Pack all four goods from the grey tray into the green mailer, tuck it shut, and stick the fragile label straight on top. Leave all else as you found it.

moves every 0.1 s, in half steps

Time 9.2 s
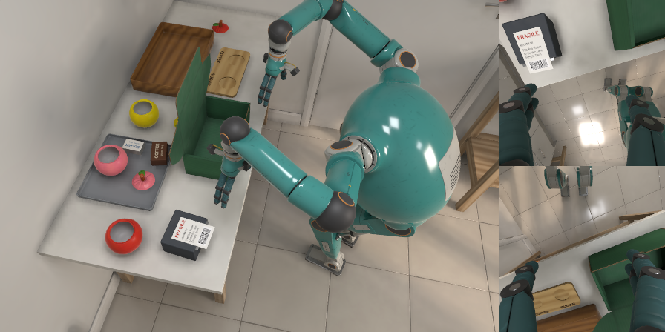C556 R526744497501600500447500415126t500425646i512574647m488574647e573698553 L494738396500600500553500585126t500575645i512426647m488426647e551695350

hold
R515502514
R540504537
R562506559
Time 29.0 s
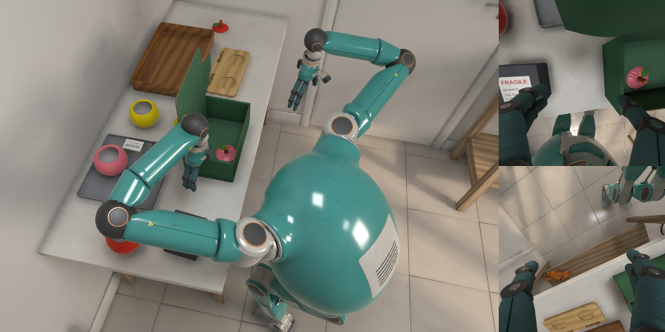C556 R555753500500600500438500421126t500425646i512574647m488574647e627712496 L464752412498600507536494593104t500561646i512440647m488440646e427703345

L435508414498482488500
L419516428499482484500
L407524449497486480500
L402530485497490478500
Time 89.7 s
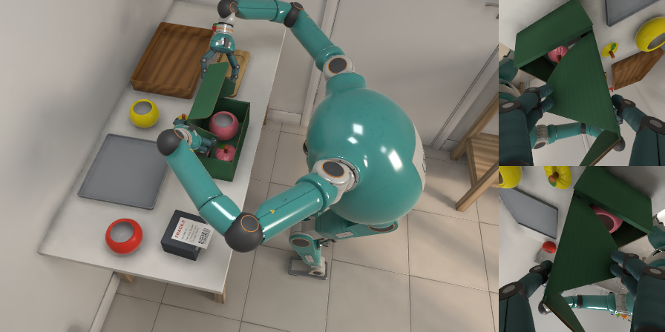C556 R478741505484567428592537514086t500448646i512550647m488551647e549727581 L465739441517568572422464552086t500552645i512450647m488450647e501711343

R542536492504496537500 L543536490514504535500
R538540494505494534500t500501500 L539540491510506535500
R532536495508492525500 L535536490503510527500t500498501
R528528497513488513500t500502500 L530528490492512515500t500497501
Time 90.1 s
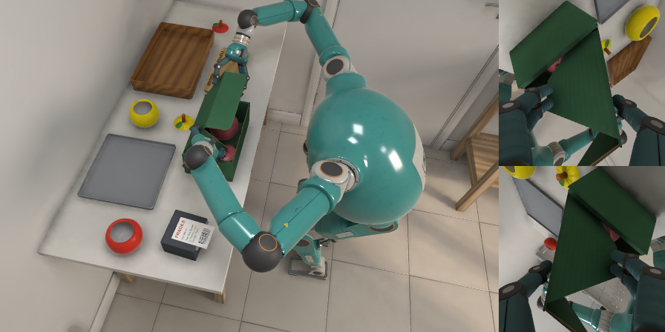C556 R487748504471565430580557520086t500447646i512550647m488551647e563726586 L473747439503565576436443552087t500554645i512450647m488450647e511713333

R523514499515488493500 L521516493482512498500t500496501
R517504501515490476500 L515504495475510483500
R510494499511494465500 L509496497474506473500t500495501
R506490498508496461500 L506490498476504468500t500496500
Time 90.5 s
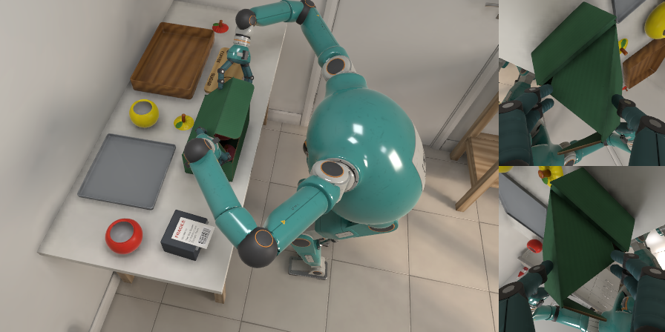C556 R491750504483573434583547530086t500448646i512550647m488551647e556727584 L476748438512573567437454562086t500553646i512450647m488450647e507712337

R504488499506498460500 L504490501478502465500t500496500
R502486499506498460500 L503490501479502463500t500496500e462488544
R500488500503498459500 L500488500481502462500
R498486501501498460500t500499500 L498488501481500462500
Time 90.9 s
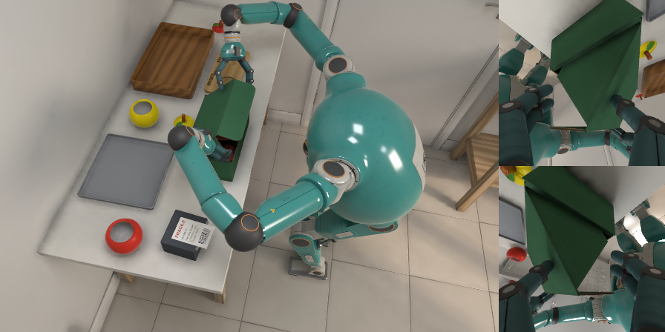C556 R492747504510577437593516533085t500449646i512550647m488551647e544727579 L477745437535577554429484569085t500552646i512450647m488450647e499710346

R498488501499500460500 L498490501483500463500
R497488499497500461500 L498488501485500463500
R497488499494502462500 L498490501488498460500
R496490499490506463500e478506484 L497492503492494458500
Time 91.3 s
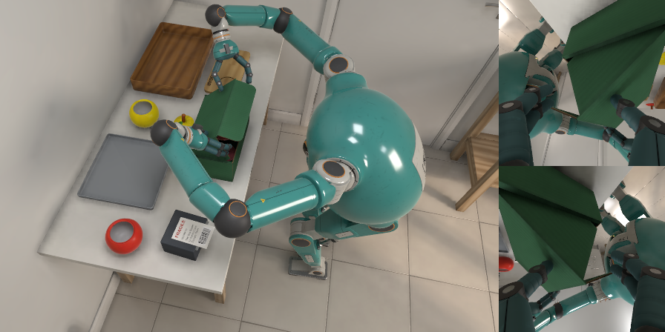C556 R492744504531569435594489533086t500448646i512550647m488551647e536729573 L477742437556569546429511569085t500552646i512450647m488450647e492711354

R494492500488508464500e484508489 L497494503495492460500
R493492498488510464500e486514490 L497494503495490461500e487514517
R495492497486510465500e489520491 L497494503497490461500t500497500
R496490499486510465500e494518494 L497492503499488460500
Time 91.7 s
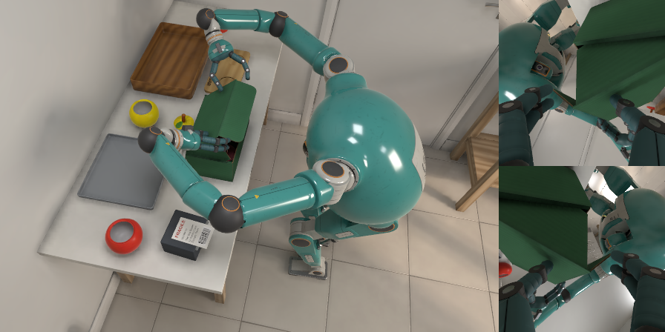C556 R491741503543552426590467529086t500448646i512550647m488551647e533732571 L476740438570552549430533564084t500551646i512450647m488450647e489714358

R496496499486510465500e497520497 L497494503497488461500
R495494497487512467500 L497494505498486463500t500498500
R498494494490520472500 L503496508498480469500
R501494491495528479500e529522524 L505496509495472479500t500499500
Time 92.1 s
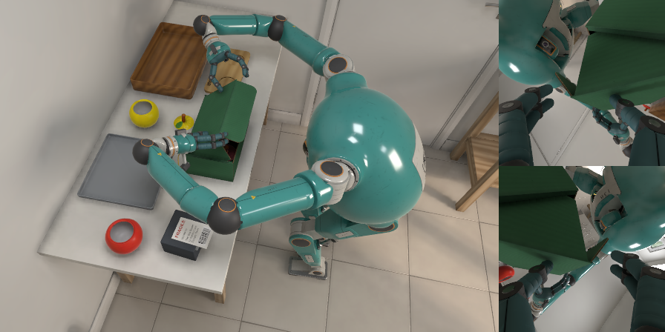C556 R490740502545534417582448523086t500448646i512550647m488551647e533735572 L476738439575534557435551556083t500550645i512450647m488450647e489718358

R504496488497534486500e540526531 L510496511493466485500
R504496486501538491500e547524533 L511498513493464492500
R502496487504538494500e548518530 L510498511494464496500t500501500
R502498489505534496500e544514525 L510498509495466497500
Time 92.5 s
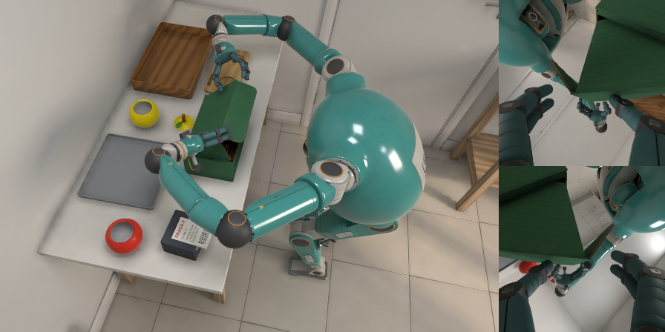C556 R490739499524532408581442501086t500448646i512550647m488551647e543740578 L477738442560532573427558535083t500550645i512450647m488450647e495716348

R503498491503526497500e534512518 L507498508495472497500
R502498493501520497500e525512513 L504500507495480497500t500501500
R501500496501512497500 L504500505497490499500
Lt500501500
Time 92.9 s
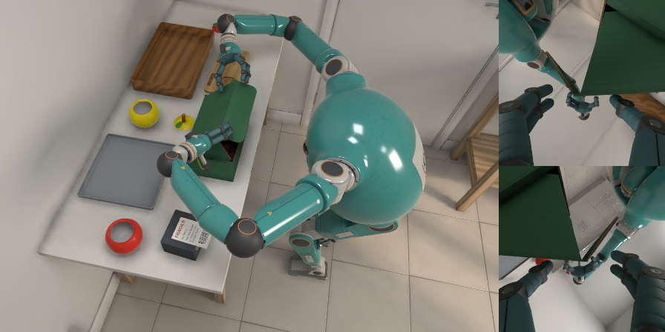C556 R490739497510534406579440487086t500448646i512550647m488551647e548742581 L478737444549533581423560521084t500551645i512450647m488450647e500714342

L500502500
Lt500501501
R500500500501500502500 L500502500498500501500
R501504497508498512500 L504506501496502512500
R505510496516498522500 L507510502494504525500t500502500
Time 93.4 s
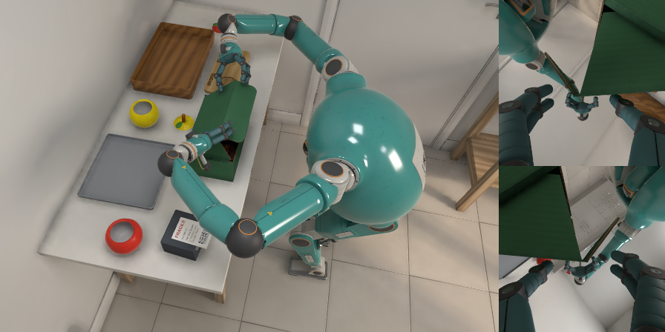C556 R490739497509536407581443486086t500448646i512550647m488551647e548742581 L478738444547536580421557521084t500551646i512450647m488450647e500714342

R507512496520496529500 L509512501494504534500
R509512497521496531500 L508514499493504536500
R507514496521496531500 L508514499492504539500
R507516496521498531500 L509516501492504539500t500502499
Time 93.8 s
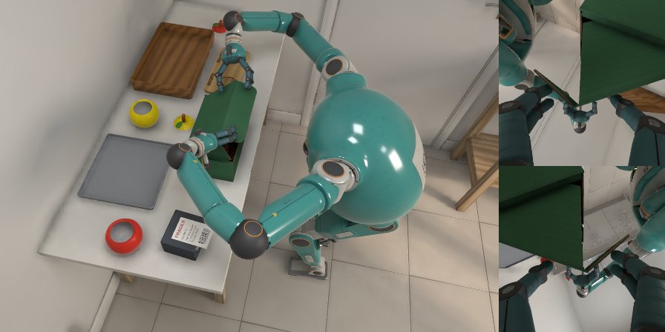C556 R491742497502551414592465481086t500448646i512550647m488551647e550739582 L480741444538551577409536521085t500552646i512449647m488450647e503711340

R505520496520498533500 L507520502496502537500
R504524499518500534500e522484509 L504524501498502539500
R498530501515500533500e525488511 L498530501500502536500
R492538501513500532500 L494536502501500534500t500499500i500501500
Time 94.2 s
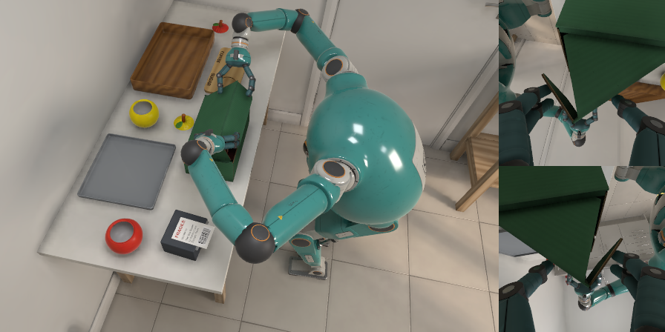C556 R492748496489562422597491479086t500448646i512551647m488551647e554736584 L481746444523562575403510522087t500553645i512449647m488450647e506711337

R486542503510500524500 L488542502502500525500
R484540503506500517500i500499500 L486542503502500518500
R494542500506500517500 L494542502502500518500t500499500
R508540497505500515500 L508540499501500516500i500502500e511500490
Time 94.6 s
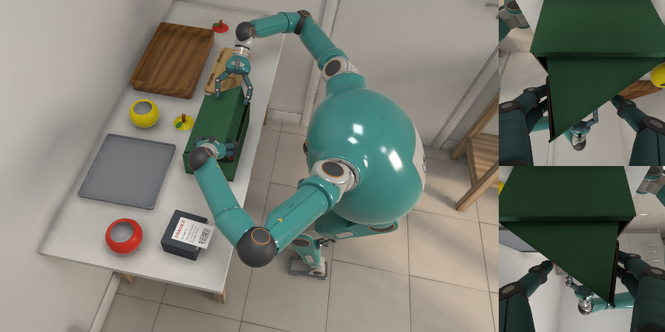C556 R489757497479564426598507479087t500448646i512553646m488551647e557739585 L478755445512564576403493522086t500553645i512448646m488450647e507713336

R516528497501500502500i500497500 L516528497500500500500t500499501
R517514494497500484500i500496500 L518516498496500482500t500498501i500503500
R511502494492500471500t500502500 L515504499494500468500
R506494494490500463500t500504500e473504490 L509496503493500460500t500495501
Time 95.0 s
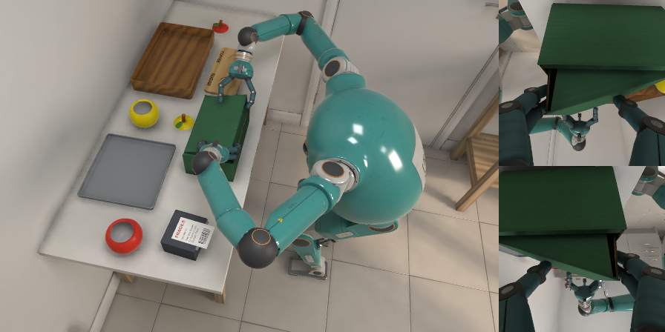C556 R492760496484564424598499479088t500446645i512550646m488551647e558740585 L481758444517564575402500521089t500556645i512450646m488450647e507713336

R503490497487500462500i500500501 L505494503494500458500t500493501i500500501
R496490501488500464500t500503500i500501500 L501494502497500459500i500499500
R486496503490500472500t500501500 L492500503497500467500t500493500
R478502503494500483500t500499500 L483504506499500477500t500493500
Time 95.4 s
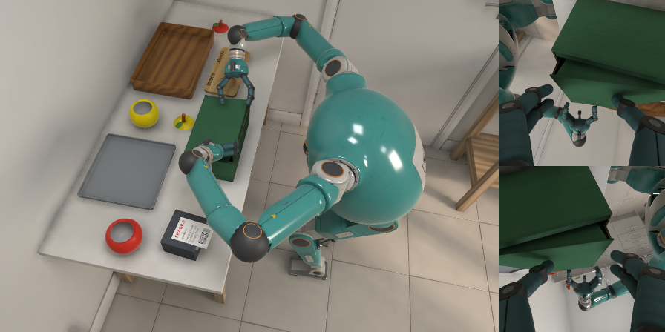C556 R492758495499559419594473480084t500449645i512550647m488551647e552742583 L481757444532559574406525521085t500552646i512450647m488450647e502714340

R472510505501500502500 L475512506499500498500
R470516506506500519500 L471516508499502517500
R474518505510500530500 L475520508501502527500t500503500
R484518503513500533500 L483522506502500531500t500506500
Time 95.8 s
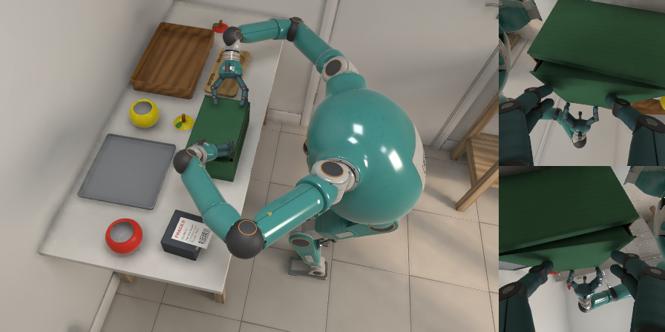C556 R486762497494561421596483479085t500449645i512550647m488551647e550744582 L475760446527562574404516522077t500544646i512450646m488450647e500715342

R492518503511500528500e518490509 L494520502503500527500t500507500
R500514500507500521500 L500514500503500520500t500506500
R502508499 L502508499500500513500
L500504500499500504500
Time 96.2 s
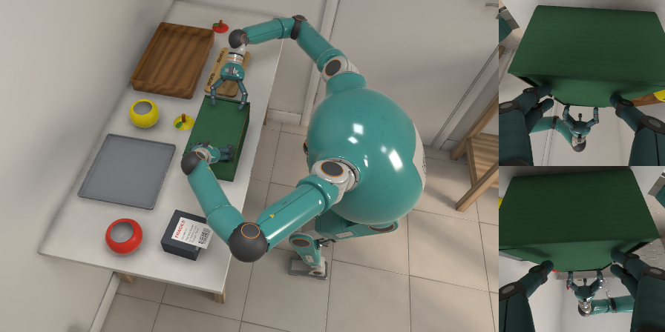C556 R485764497484564425598500479085t500449645i512550646m488551647e553743583 L475763446517564575402501522085t500551646i512448646m488450647e502715340

R500504500500500500500 Li500502501
hold
R501498502t500504500i500495500m500496500 L499500498t500494500i500506501m500504500
R503474509t500512500i500487500m500488500 L497476491t500488500i500513500m500512500
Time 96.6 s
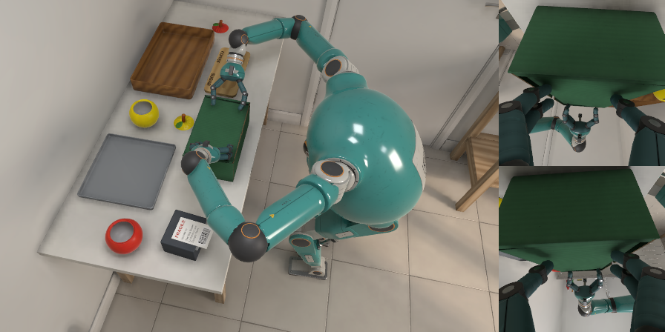C556 R485764497484564425598500479084t500449645i512550646m488550647e553743583 L475763446518564575402502522084t500551646i512448647m488451647e502715340

R504446518 L494448481i500512500m500512500
R505430521t500509500i500488500m500488500 L495430479i500512500m500512500
R507434521i500488500m500488500 L495434479t500496500i500512500m500512500
R503460514t500507500i500488500m500488500 L498458488t500495500i500512500m500512500
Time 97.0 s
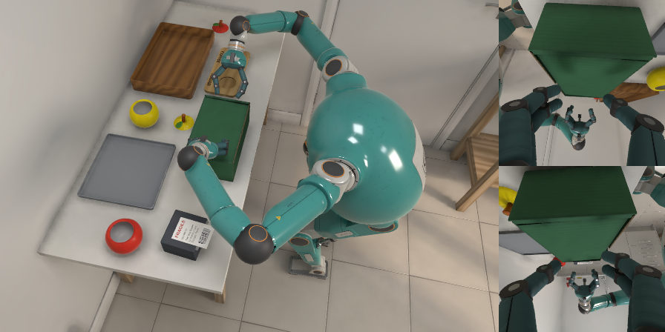C556 R486751501484564425598500479058t500461645i512535646m488536647e554738584 L474750442517564575402501522059t500540646i512463647m488465647e506712337

R499486504t500511500i500488500m500488500 L499486496t500489500i500512500m500512500
Rt500512500i500495500m500495500 Lt500488500i500505500m500505500
Rt500510500i500495500m500494500 Lt500488500i500505500m500505500
Rt500505500 L500500500t500494500i500504500
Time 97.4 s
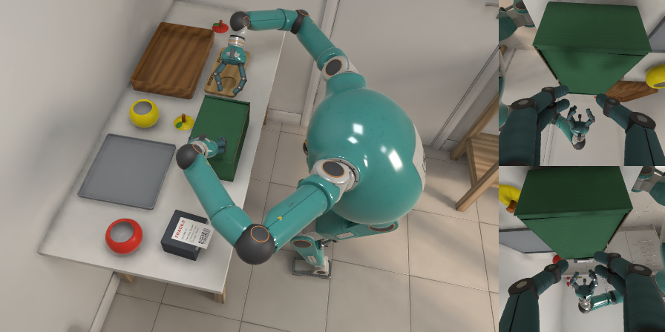C556 R486750502484564425598500479036t500473646i512525646m488526647e554737584 L473748441517564575402501522037t500528646i512473647m488474647e506711337

Rt500501500i500499500m500498500 Lt500498500i500502500 B496498505
Rt500505499i500496499m500495499 Lt500496499i500505499m500505499 B485494519
Rt500502500i500499500m500498500 Lt500499500i500501500m500501500 B471487537
Rt500506499i500496500m500496499 Lt500499500i500501500 B459481552
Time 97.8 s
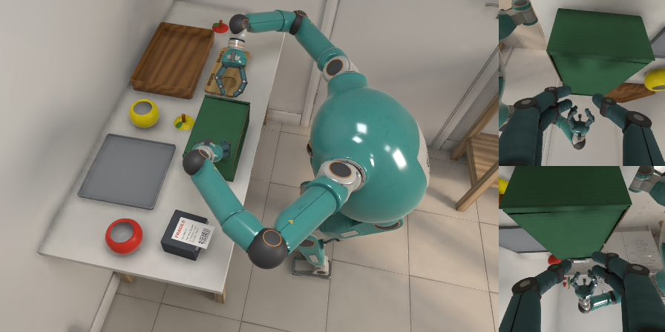C556 R489750497489564424599499484028t500477645i512522646m488522646e553737583 L479749436514564576401501517029t500524645i512477646m488479646e518711334

Rt500499500i500501500m500501500 B452476561
Ri500501500 Lm500499500 B451476562
R499502503 B453477560
B462481549
